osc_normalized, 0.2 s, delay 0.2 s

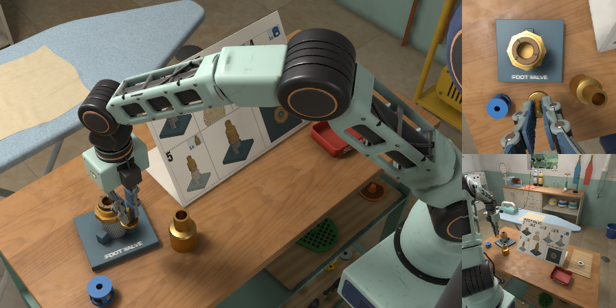R 454 385 171, 1 0 -100, 7 -100 0, 11. Base. Camera -191 638 1097, 52 -41 -75, -61 -79 1

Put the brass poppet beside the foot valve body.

[-0.038, -0.005, -0.263, 0.000, 0.000, 0.000, 1.00, 0.000, 0.000, 0.000]
